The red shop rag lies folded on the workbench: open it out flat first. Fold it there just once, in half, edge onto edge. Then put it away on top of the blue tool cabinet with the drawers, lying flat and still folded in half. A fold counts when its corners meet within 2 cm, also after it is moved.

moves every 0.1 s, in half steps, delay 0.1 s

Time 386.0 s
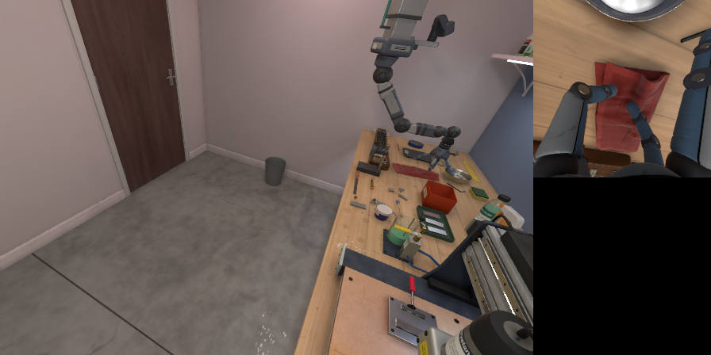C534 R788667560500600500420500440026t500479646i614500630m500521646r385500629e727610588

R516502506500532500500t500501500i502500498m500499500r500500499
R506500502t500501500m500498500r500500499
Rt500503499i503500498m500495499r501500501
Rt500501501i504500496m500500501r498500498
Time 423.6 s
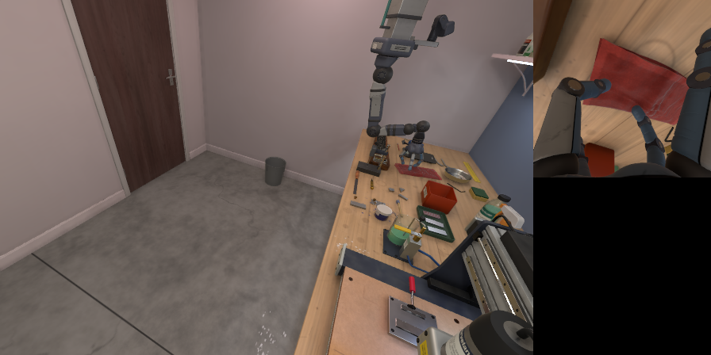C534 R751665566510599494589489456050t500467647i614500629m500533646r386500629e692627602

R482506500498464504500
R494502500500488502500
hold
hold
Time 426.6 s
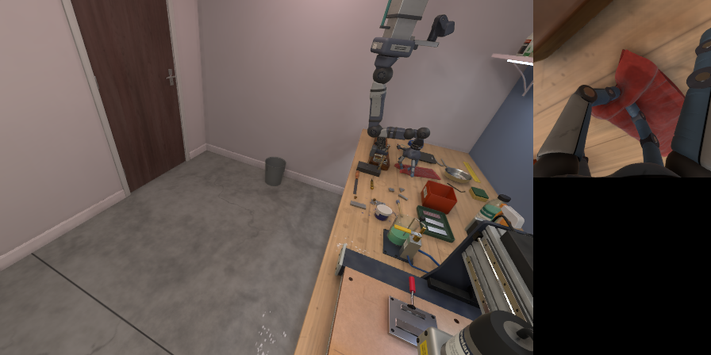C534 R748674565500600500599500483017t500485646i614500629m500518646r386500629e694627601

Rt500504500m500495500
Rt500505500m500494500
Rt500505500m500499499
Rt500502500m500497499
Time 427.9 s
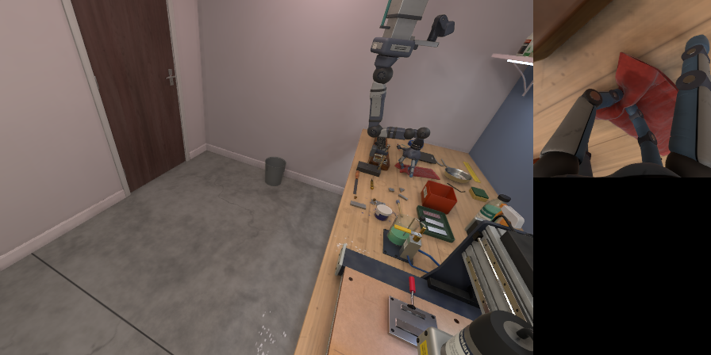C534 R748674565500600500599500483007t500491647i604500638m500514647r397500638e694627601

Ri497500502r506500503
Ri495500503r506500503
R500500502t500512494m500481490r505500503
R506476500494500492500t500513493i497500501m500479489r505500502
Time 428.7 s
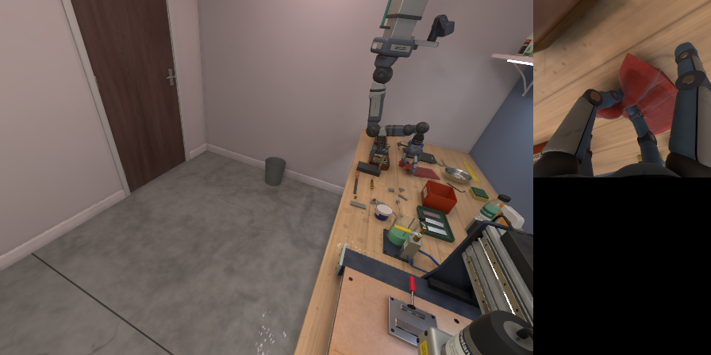C534 R751665564510599494598489484006t500491646i595500643m500514647r410500645e692627602

R502492500i497500501
hold
hold
Ri499500500
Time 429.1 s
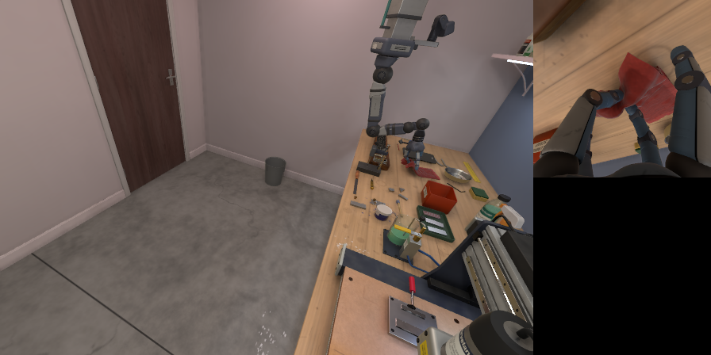C534 R752661564513599491598485484006t500491646i590500645m500514647r411500645e692627602

hold
hold
R524478497496500492500
R548454493492500484500
R562440490490500482500
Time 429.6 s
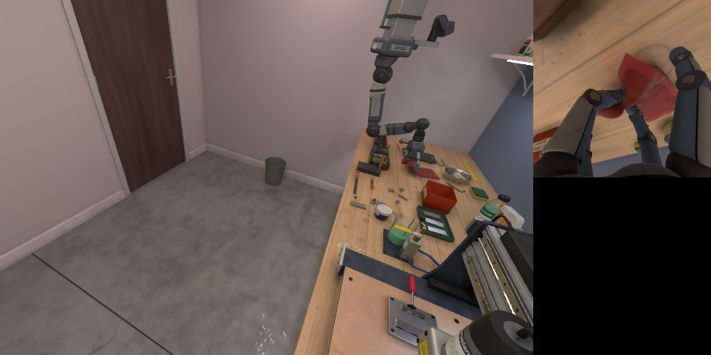C534 R754660564516598490597483484006t500492646i589500645m500514647r411500645e693627602

R566438490492500482500
R570436488492500482500
R570434488492498482500m500478487
R570434488494498484500
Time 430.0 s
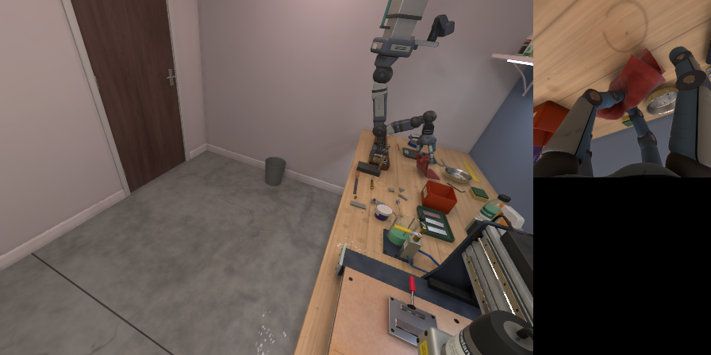C534 R769646561529594484594469486006t500492646i589500645m500514648r411500645e703625598

R568436490496500486500
R568436490496498488500
R564440490494494490500
R556448489494490492500
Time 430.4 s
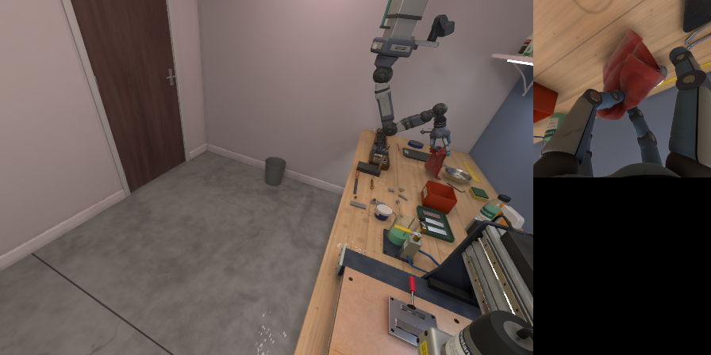C534 R785631559539590481590458488006t500492645i589500645m500514648r411500645e715619593

R546458493492486496500
R538464493490484500500
R536468493490482502500
R536468493490478502500
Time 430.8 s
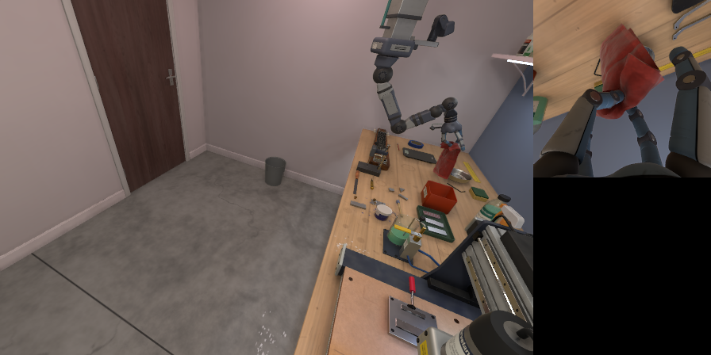C534 R796621557544588480589455500006t500493645i589500645m499514648r411500645e725612590

R536468495488474504500
R536468495486472506500t500511494
R536470493488474506500
R532472495490476506500
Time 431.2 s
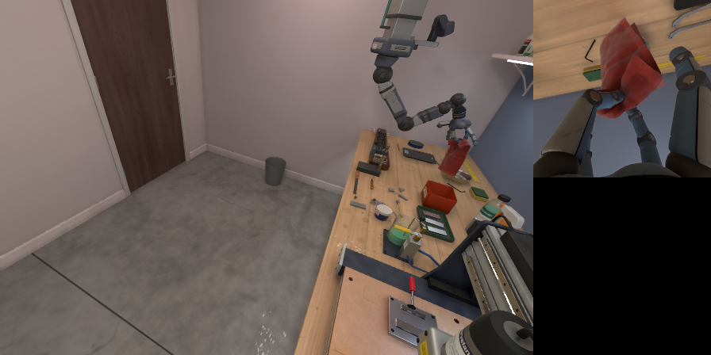C534 R804614555545587480589459521006t500493645i589500645m498514648r411500645e732606587

R526476495490480504500
R516486496494488502500
hold
R500498500
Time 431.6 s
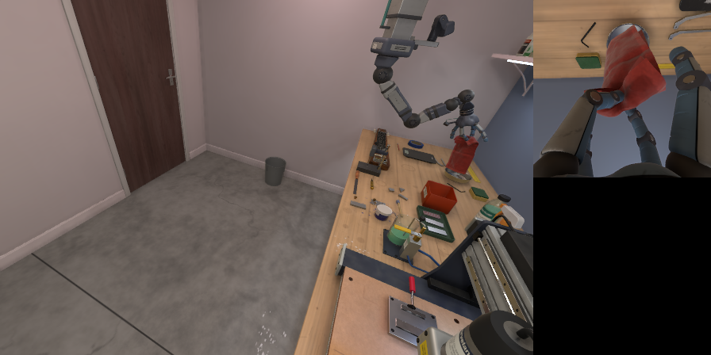C534 R810609554544588481586464536005t500493645i589500645m497514648r411500645e737600585

hold
hold
hold
hold
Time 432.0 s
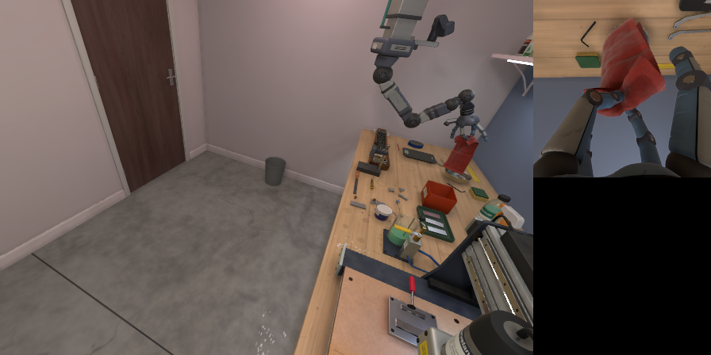C534 R810609554544587481586464536005t500493645i589500645m497514648r411500645e737600585

hold
R500494500e500494500
R500484500e500484500
R500472500e500472500
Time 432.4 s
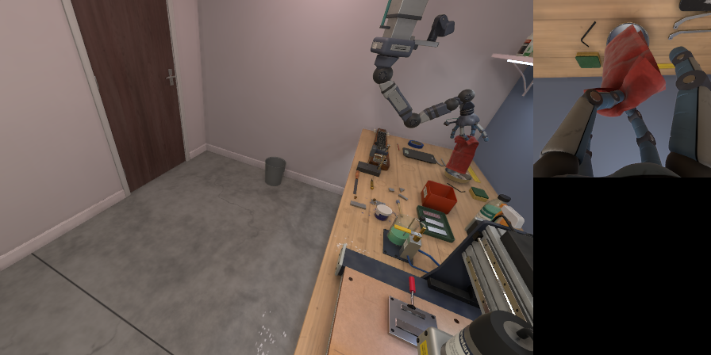C534 R810608554544588481586464536005t500493645i589500645m497514648r411500645e737600585

R500462500e500462500
R500454500e502454500
R500446500e506450498
R500450500e504454498
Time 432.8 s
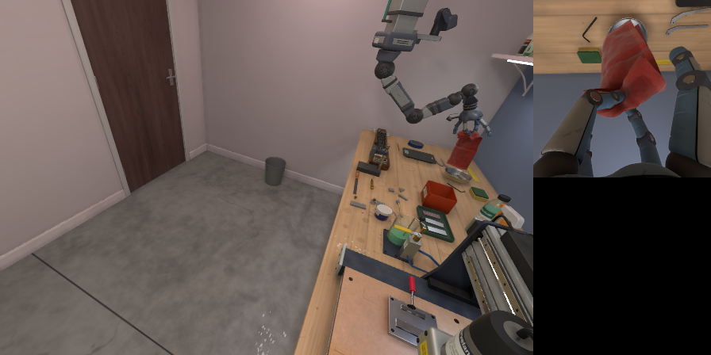C534 R810600554545587481586464536005t500493645i589500645m497514648r411500645e738592585

R500458500e502458500
R500462500e500460500
R500464500e500462500
R500466500e498464500
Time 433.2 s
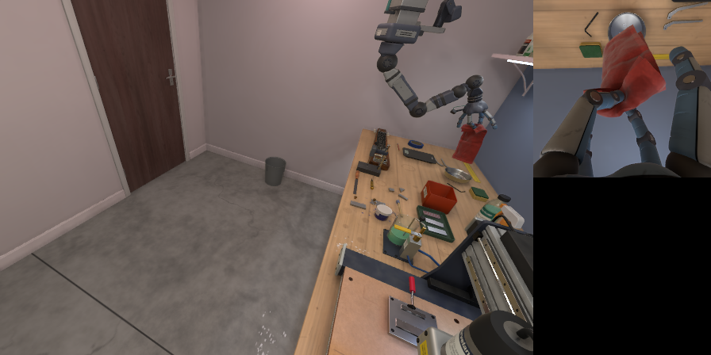C534 R810590554544588481586464536005t500493645i589500645m497514648r411500645e738582585

R500462500e500462500
R500458500e502460500
R500462500e500462500
R500464500e500462500
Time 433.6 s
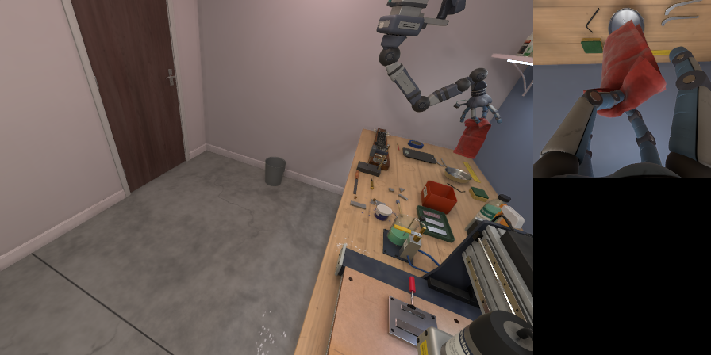C534 R810581554544588481586464536005t500493645i589500645m497514648r411500645e738573585

R500462500e500462500
R500462500e500462500
R500464500e500462500
R500464500e500462500
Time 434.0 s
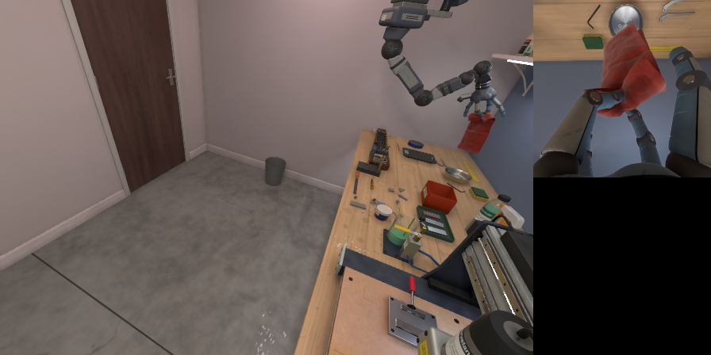C534 R810573554545587481586464536005t500493645i589500645m497514648r411500645e738565585

R500462500e500460500
R500464500e498462502
R500474500e494468502
R498488502
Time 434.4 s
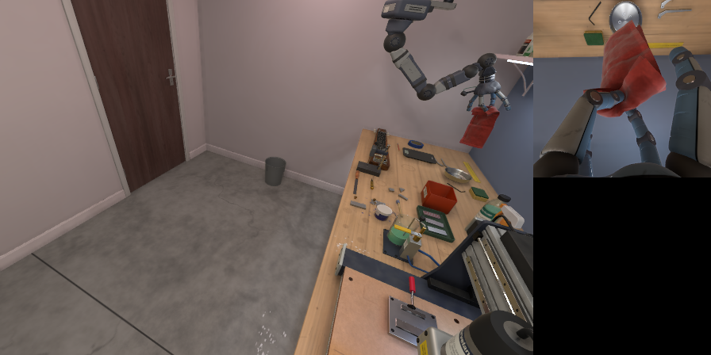C534 R810565554545587481586464536005t500493645i589500645m497514648r411500645e738556585

hold
R500498500
hold
hold
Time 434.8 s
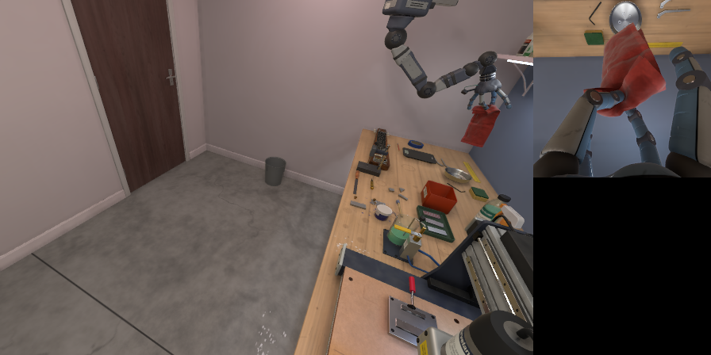C534 R810563555544588481586464536005t500493645i589500645m497514648r411500645e737554586

hold
hold
hold
hold
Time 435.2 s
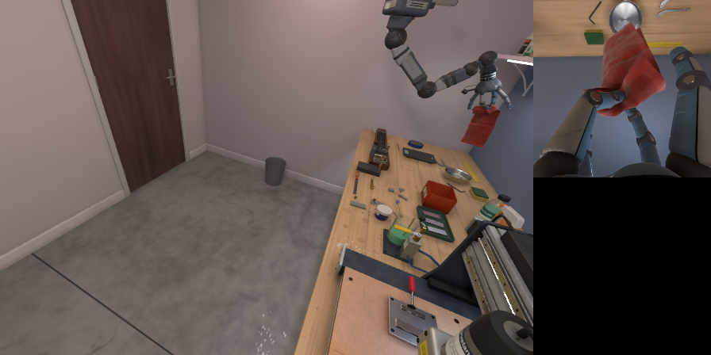C534 R810563554544587481586464536005t500493645i589500645m497514648r411500645e737554585

hold
hold
E494499
E477497
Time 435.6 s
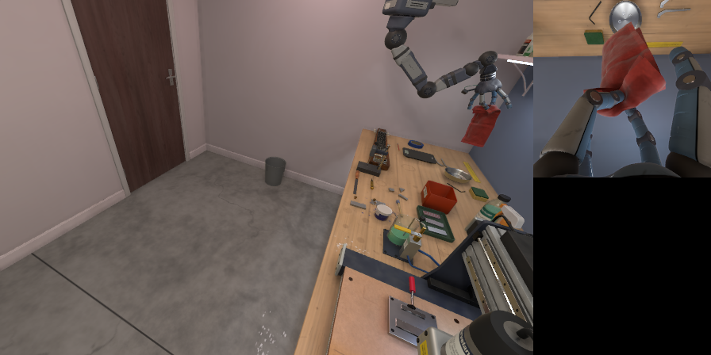C534 R810563554545587481586464536005t500493645i589500645m497514648r411500645e737554585

E453493
E425489
E398485
E375482
